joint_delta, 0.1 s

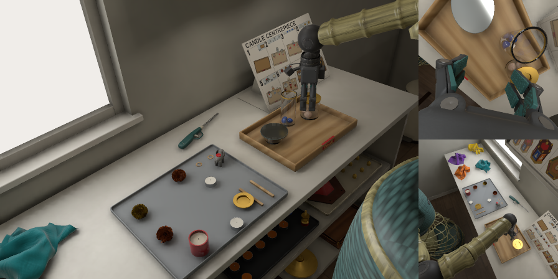R joints 143 57 22 101 -68 -69 -14, 699 -512 145, -1 -2 -100, 60 -80 1, 88. Torso joints 605. Base. Camera 4 439 876, 64 -46 -61, -63 -77 -8

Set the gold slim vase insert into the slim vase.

R505490509559490504496497 B500500500
